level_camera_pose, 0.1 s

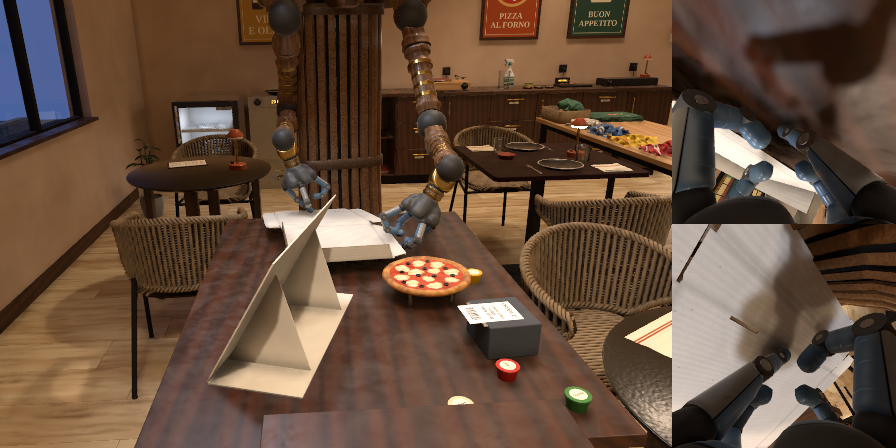R -109 618 1929, 31 95 4, 94 -31 14, 14, tips 0 1 179, 34 0 132, 0 34 132, -35 -1 132. L 174 606 1494, -55 83 -13, 82 56 11, 15, tips 0 0 179, 34 0 132, 0 -34 132, -34 0 132. Base. Camera 624, -1 33 94, 100 2 0
R473655732531595504594469514014t500500500i500500500m500500500r500500500 L543652624445583487582556511015t500500500i500500500m500500500r500500500 B500500500

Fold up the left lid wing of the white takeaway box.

R472655732531595504594469514019t500495503r500501501 L539651623446583487582556511015m501500500
